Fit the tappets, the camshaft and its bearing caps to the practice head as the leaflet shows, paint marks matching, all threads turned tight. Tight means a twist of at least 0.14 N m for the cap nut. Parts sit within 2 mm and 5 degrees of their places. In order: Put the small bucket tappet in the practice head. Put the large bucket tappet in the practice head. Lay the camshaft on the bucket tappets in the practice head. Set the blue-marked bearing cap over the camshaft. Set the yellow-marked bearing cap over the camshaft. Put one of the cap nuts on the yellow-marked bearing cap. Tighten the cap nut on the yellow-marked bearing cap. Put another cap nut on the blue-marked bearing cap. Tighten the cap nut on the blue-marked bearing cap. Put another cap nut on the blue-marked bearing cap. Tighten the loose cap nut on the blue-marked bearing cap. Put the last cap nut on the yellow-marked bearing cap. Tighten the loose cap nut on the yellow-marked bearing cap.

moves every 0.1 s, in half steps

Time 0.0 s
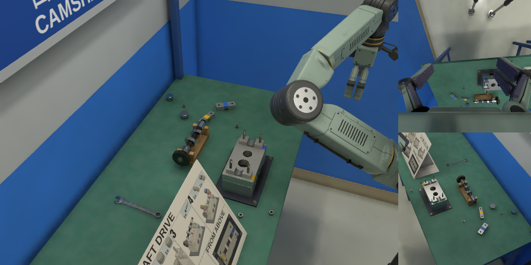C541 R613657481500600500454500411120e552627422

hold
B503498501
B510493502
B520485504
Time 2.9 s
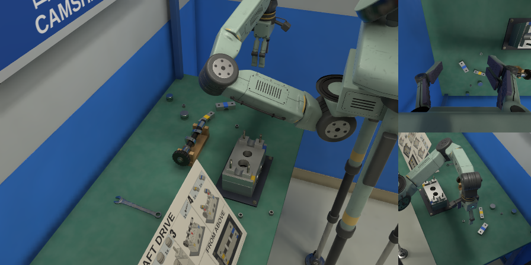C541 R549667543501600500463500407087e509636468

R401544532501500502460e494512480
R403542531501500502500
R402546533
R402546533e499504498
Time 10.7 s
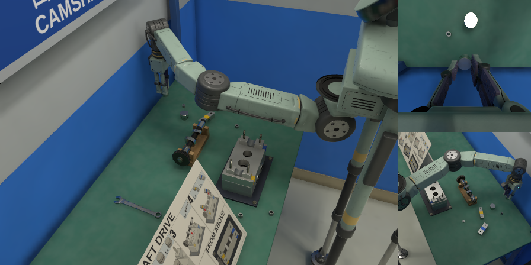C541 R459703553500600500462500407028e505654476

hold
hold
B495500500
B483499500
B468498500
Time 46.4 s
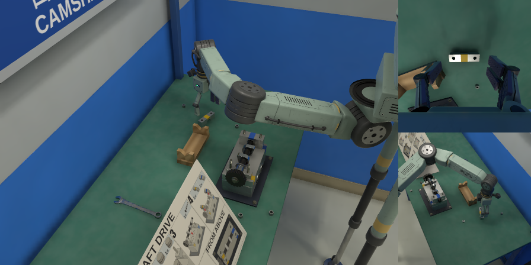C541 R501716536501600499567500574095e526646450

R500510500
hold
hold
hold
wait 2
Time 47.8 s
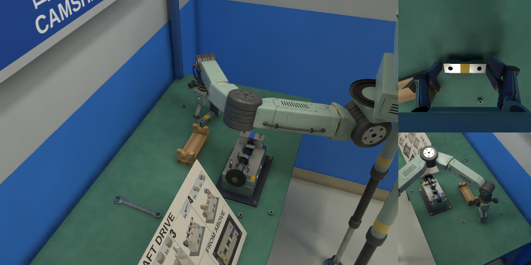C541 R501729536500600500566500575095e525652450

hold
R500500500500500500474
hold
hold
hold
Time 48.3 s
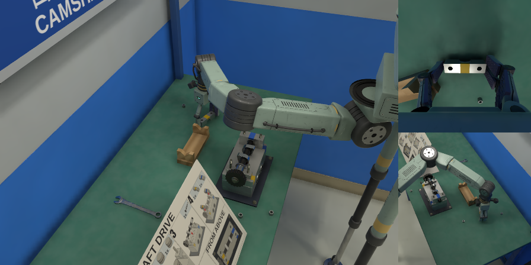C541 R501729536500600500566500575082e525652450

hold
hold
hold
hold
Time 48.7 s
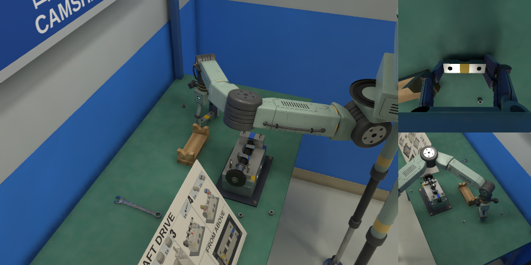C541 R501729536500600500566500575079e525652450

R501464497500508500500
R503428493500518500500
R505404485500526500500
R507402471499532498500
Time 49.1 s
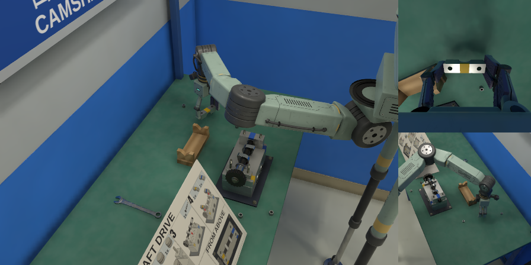C541 R501716534499600500575500567079e526646448

R511408452499536498500
R517418436500538500500
R521436419500538500500
R525452407499536498500
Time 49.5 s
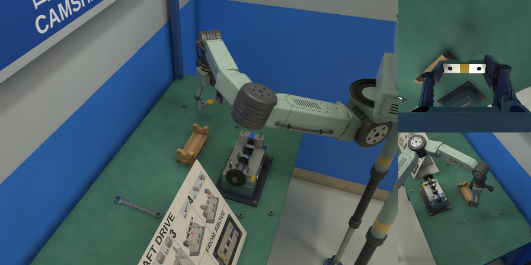C541 R505699521499600501590501544079e531638434

R527468399499534498500
R527478396499532498500
R529482392499532498500
R528484393499530498500
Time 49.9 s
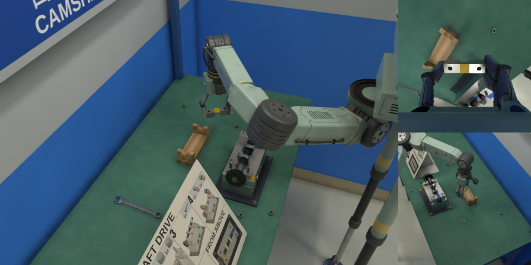C541 R510693500499600501598501521079e539637413

R528486393499530498500
R528486393499530498500
R529486395499530498500
R529484395499530498500
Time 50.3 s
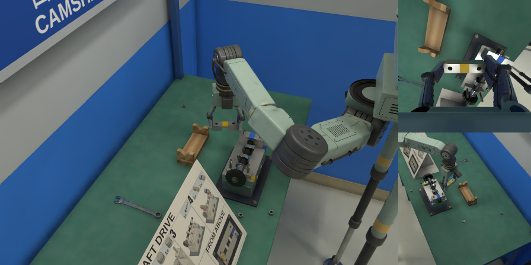C541 R515690480499600501600501501079e552640394

R529484395499530498500e567534427
R529486392497530499500e575530432
R528490393497530499500e588502442
R526496401499530498500e590498448
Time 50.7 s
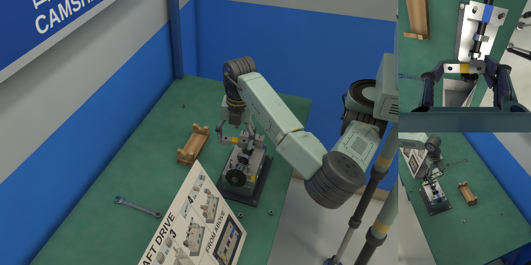C541 R522687455499600500597501476079e569645379

R518518433499524498500e564500467
R508540466499518498500e538496485
R501532490499510498500e515490497
Re506496498
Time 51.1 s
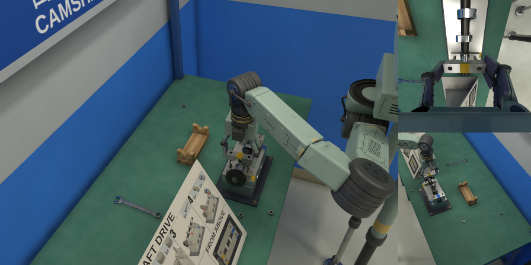C541 R525692445500600500593500463079e579644374

R502500499
hold
hold
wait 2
R500504500
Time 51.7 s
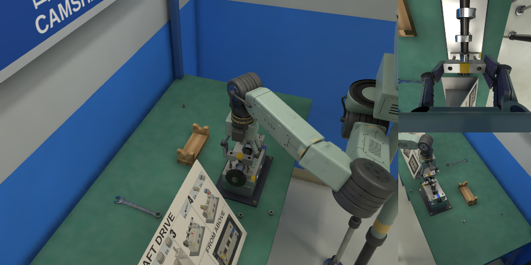C541 R525692445500600500593500463079e579644374

R500508500
R500510500501500502500
R500512500
R500520500
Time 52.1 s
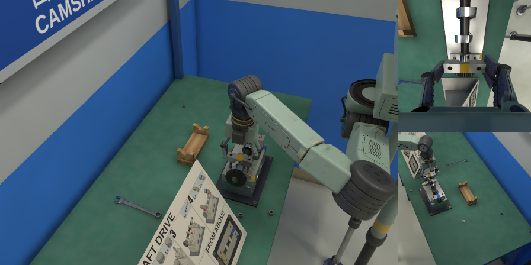C541 R525695445500600501593501463079e579645374

R500526500
R500530500
R500530500
R500526500
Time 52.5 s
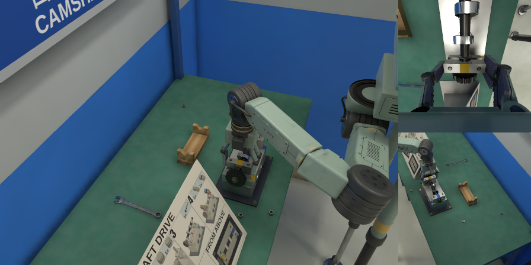C541 R525701445500600501593501463079e579648373

R500518500
R500508500
hold
hold
R500502500500500500510
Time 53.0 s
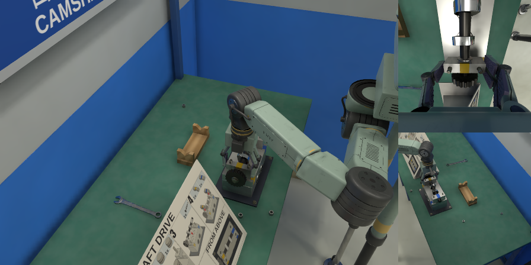C541 R525703445500600501593500463079e579649373

hold
hold
hold
R500500500
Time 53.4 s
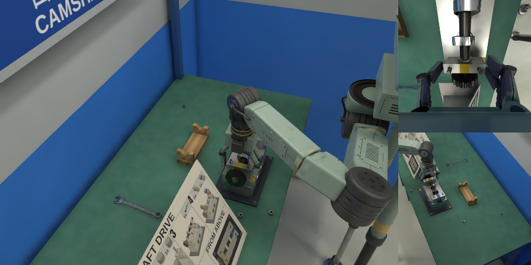C541 R525703445500600501593500463089e579649373

hold
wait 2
R500466500
R498432504500498500460
R491420523500494500460
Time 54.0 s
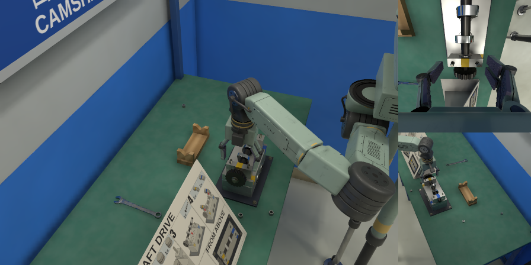C541 R525694446500600501593501464089e579646373

R480428547500490500460
R469460573500490500500
R461494590500490500500
R460514599500490500460
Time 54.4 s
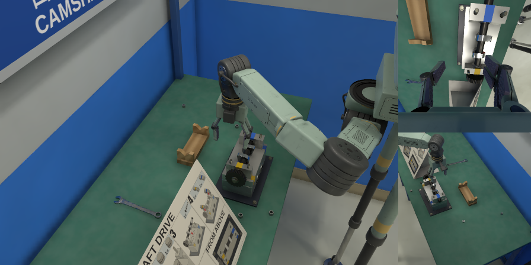C541 R518688462500600500596500471078e567638383

R460518599500490500460
R458518600501492502460
R457520598501492502463e417522574
R459520597501492502500e421530576
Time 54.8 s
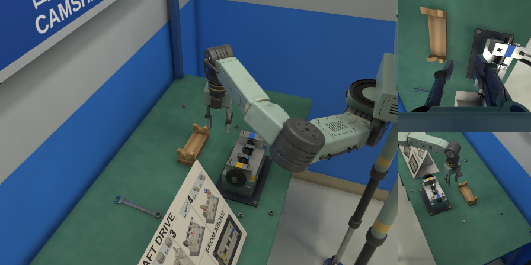C541 R509691483500600500597500477042e549637399

R459522597501492502500
R460520599501490502500
R460518599501490502500
R458520600501492502500
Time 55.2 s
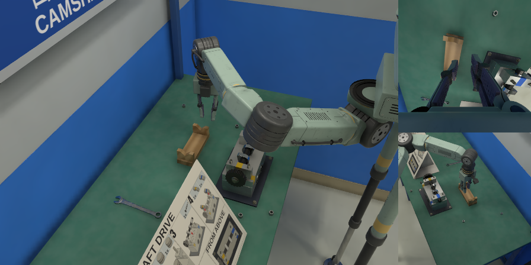C541 R501695503501600500599499484028e536640418

R459520597501492502500
R459520597501492502500
R459520597501490502500
R457522598501490502500
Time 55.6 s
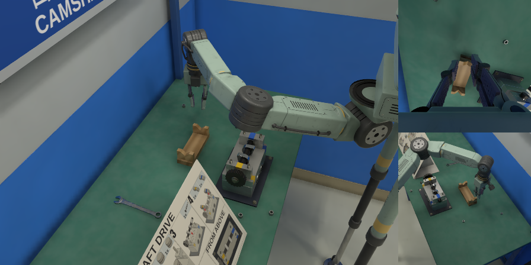C541 R492699524501600500600499490028e529642439

R458522600499492503500
R458520600499492503500
R459520597501492502500
R457524598501490502500
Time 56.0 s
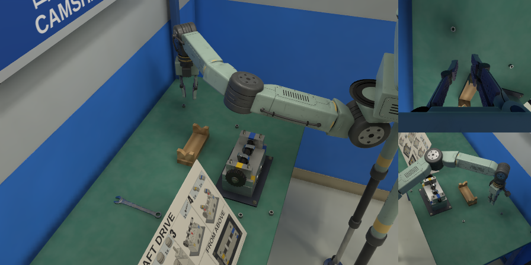C541 R483703545501600500600499496028e526647463

R459532594502490503500
R468552574501490504500
R475568553499490503500
R484570530
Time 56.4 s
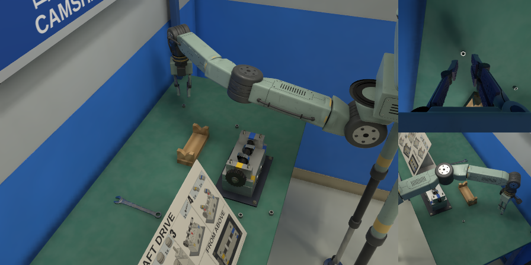C541 R477714559501600499600499503028e530655485

R493556512
R497530499501498502500
hold
R500502500501500502500
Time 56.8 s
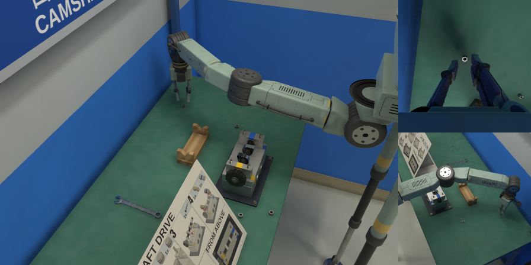C541 R477719560500600500600500504028e530659487

hold
hold
hold
hold
R499518498500502500500
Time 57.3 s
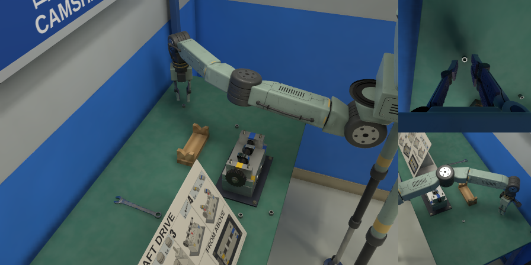C541 R477720560500600500600500504028e530659486

R499536498500504500500
R499544498
R497536499
R499522498
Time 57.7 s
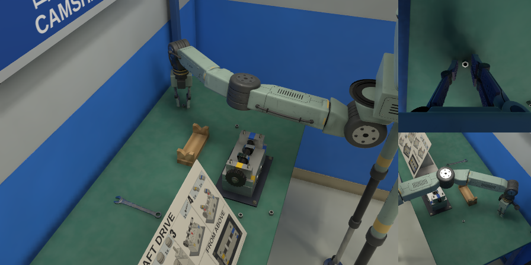C541 R477728559500600500600500502028e529663486

hold
hold
R500498500500500500472
hold
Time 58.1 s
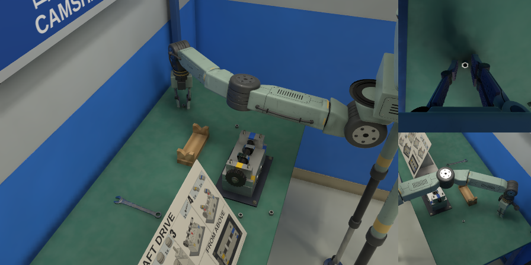C541 R477728559500600500600500502026e529663486

hold
hold
hold
hold
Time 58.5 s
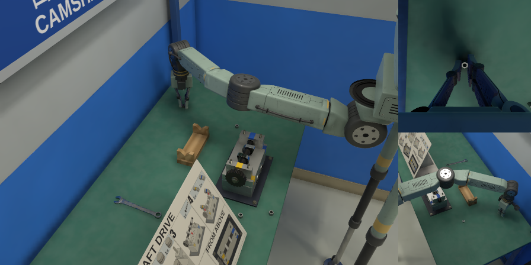C541 R477728559500600500600500502012e529663486

hold
hold
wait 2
R500470500
R500436500
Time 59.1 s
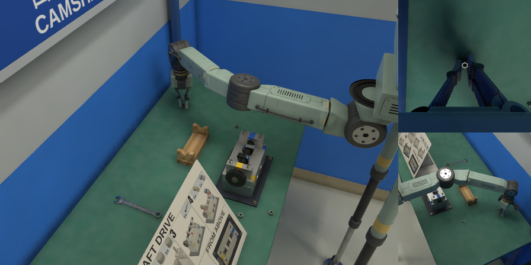C541 R477726559500600500600500502011e529662486

R500412500
R500408500
R500418500
R500438500
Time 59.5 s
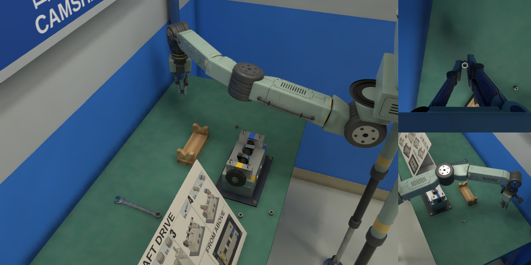C541 R477708559500600500600500502011e531654487

R501464502
hold
hold
hold
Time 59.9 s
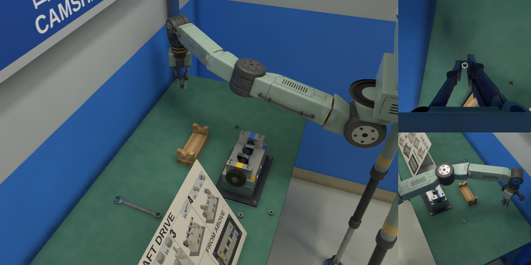C541 R477704560500600500600500502011e532652488

B496500500
B484500500
B469500500
B460499500
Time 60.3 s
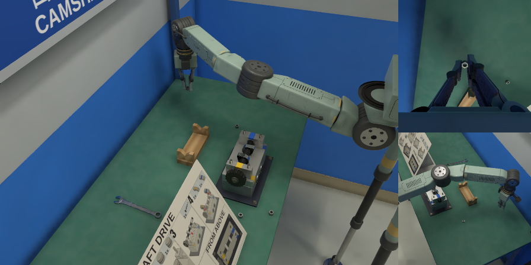C541 R485704556500600500600500502011e538652486

B464499500
B479499500
hold
hold
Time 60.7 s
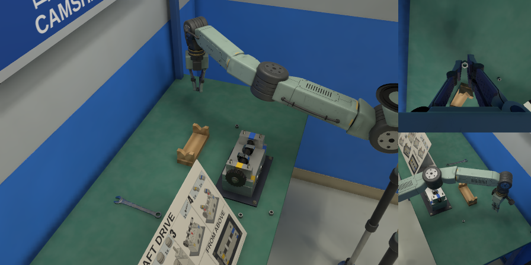C541 R492704554500600500600500502011e547652482

hold
hold
hold
hold
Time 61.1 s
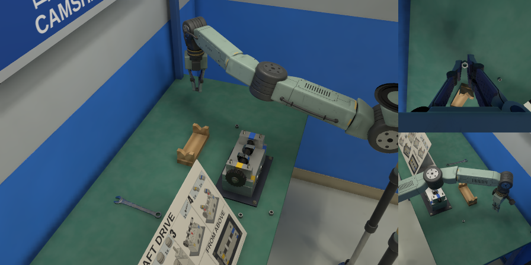C541 R492704554500600500600500502011e547652483

hold
hold
R508492468500474500500
R516486434500448500500
R522480406502430499500
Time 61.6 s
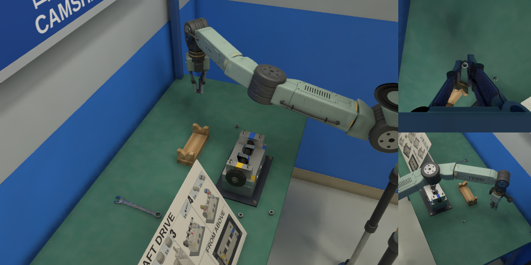C541 R493702547499600500598501521011e544649472

R524480402501424497500
R527480399499418498500
R527478396499416498500
R525480397501420497500
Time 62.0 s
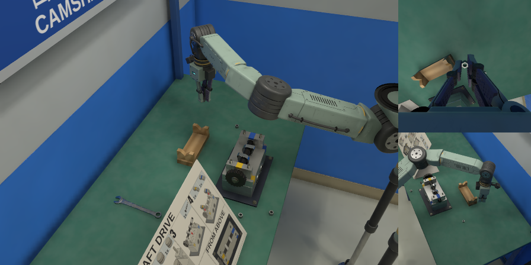C541 R499698527499600500571501570011e542642447

R525482397501418497500e517476395
R527480399501420497500e520488400
R527480396499418498500e526488401
R526480394499418498500e528498405
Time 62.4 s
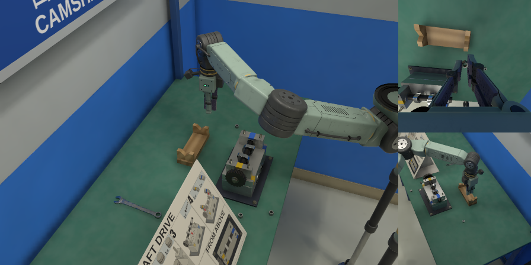C541 R504694505499600500520500598011e547637425

R524478398501418497500e534494410
R525480397501416497500e541494410
R527480396499416498500e545500413
R527480399498420497500e549496422
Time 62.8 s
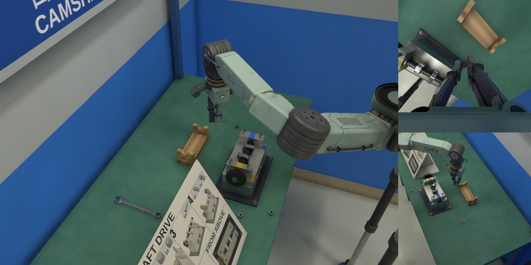C541 R509690484499600501462499592011e555637406

R525480397499418498500e560482424
R527480399499420498500e559498425
R527480399499420498500e559504430
R524484398501418497500e566494437
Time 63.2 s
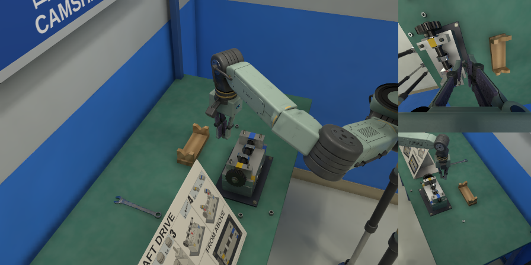C541 R515685462499600500417499555011e568636390

R522488406499420498500e570480447
R517510436499432498500
R510528465499448498500
R503524486499472498500
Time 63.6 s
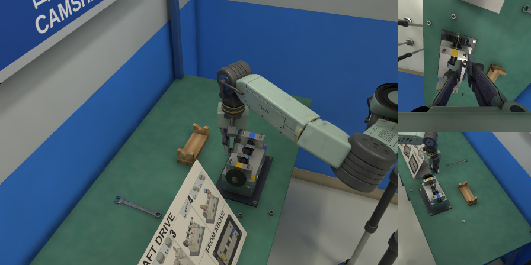C541 R518687448500600500400500509011e579633381

R499508496
hold
hold
hold
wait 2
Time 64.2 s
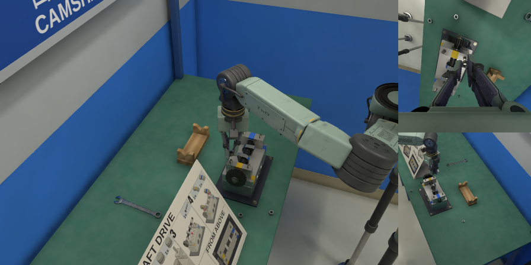C541 R518688448500600500400500504011e579633381

R501514502
R501528502
R501528502501500502500
R500520500
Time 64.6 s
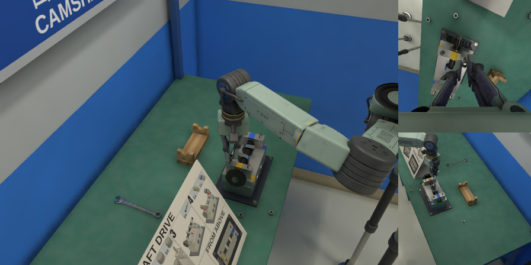C541 R518692448500600500400500504011e579635381

R500514500
R500512500
R500512500
R500512500
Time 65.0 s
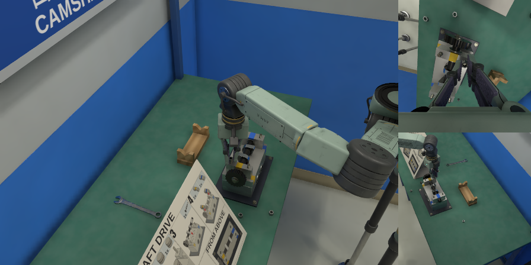C541 R518695448499600500400499504011e579636380

hold
hold
hold
R500502500500546500500
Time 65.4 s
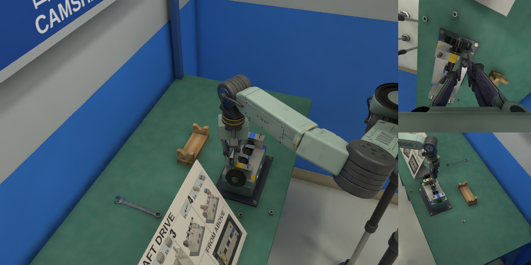C541 R519696448500600500400500504011e579636380

R500502500500592500500
R500502500500610500500
R500502500500614500500e485542495
R500502500500614500500
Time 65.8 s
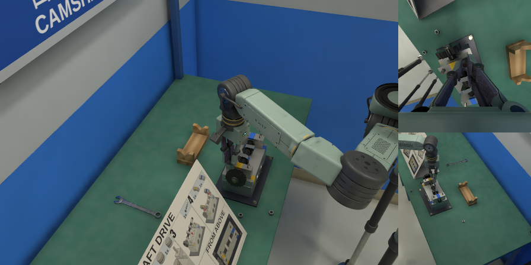C541 R518696448500600500435500576011e577643379

R500502500500614500500
R500502500500616500500
R498502501500614500500
R498502501500614500500e499506498
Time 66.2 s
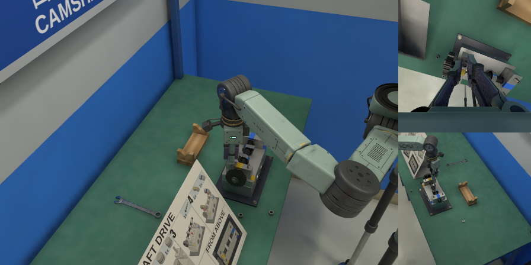C541 R518696448500600500514500599011e574650378

R500502500500616500500
R500502500500612500500e499508498
R500502500500616500500e503492501
R500502500500614500500
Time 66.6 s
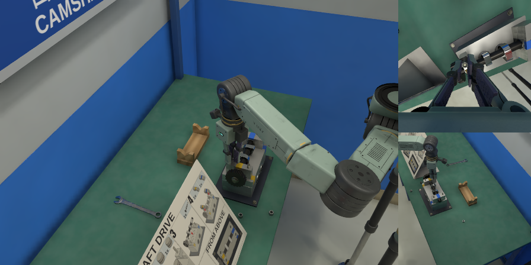C541 R518696448500600500583500556011e575650378

R500502500500612500500e497510499
R500502500500614500500e502498499
R500502500500614500500
R500502500500616500500e497504502
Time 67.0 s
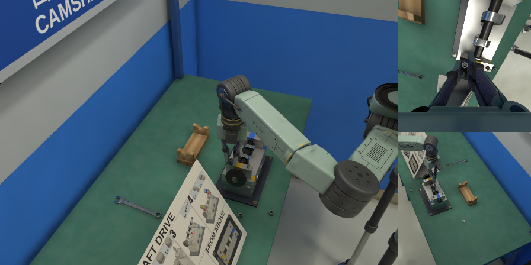C541 R518696448500600500597500476011e574650378

R500502500500614500500e503492501
R500502500500612500500
R500502500498614501500e499508498
R500502500501614502500e503492501
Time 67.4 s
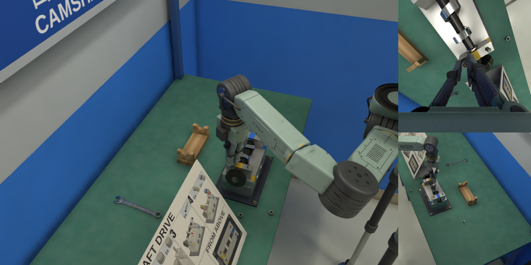C541 R518696448500600500548500412011e574651379

R500502500500614500500
R500502500500614500500e497510499
R500502500500612500500e502498499
R500502500500590500500
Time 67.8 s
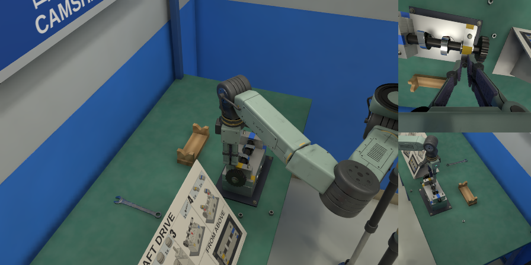C541 R518696448500600500470500405011e574650378

R500502500500568500510
R500502500500538500508
hold
hold
